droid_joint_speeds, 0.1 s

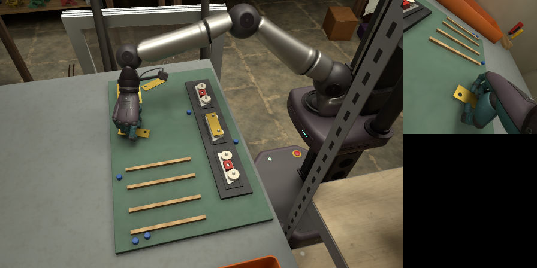R joints 24 61 37 47 5 70 -81, 707 1 18, 0 0 -100, 30 95 0, 16, tips 17 25 107, 17 68 108, 6 44 69, -10 40 61, -21 39 55. Torso joints 508. Base. Camera 655 669 737, -15 -65 -75, -97 23 1

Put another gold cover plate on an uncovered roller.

[0.15, -0.62, 0.00, 0.87, 0.16, -0.60, 0.50, 0.99, 0.000, 0.000, 0.000, 0.000, 0.000, 0.000, 0.000, 0.000, 0.000, 0.000, 0.000, 0.000, 0.008, 0.011, -0.012, 0.000, 0.000, 0.000, 0.00]
